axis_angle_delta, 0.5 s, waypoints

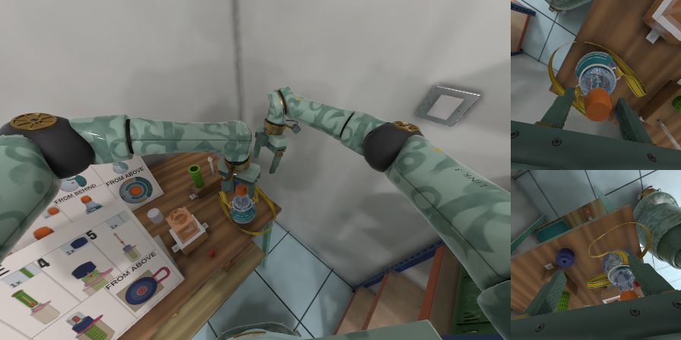R 587 -93 982, -11 22 -97, -89 -45 0, 90. L 486 -6 959, 5 -3 -100, 54 84 0, 60. Base. Camera 142 -10 1392, 70 -8 -71, -12 -99 0

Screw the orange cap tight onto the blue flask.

right position: -0.4 0.3 -0.3; rotation: 0.93 0.31 -0.20 2.5
left position: 0.0 0.0 3.2; rotation: -0.05 0.07 1.00 4.4
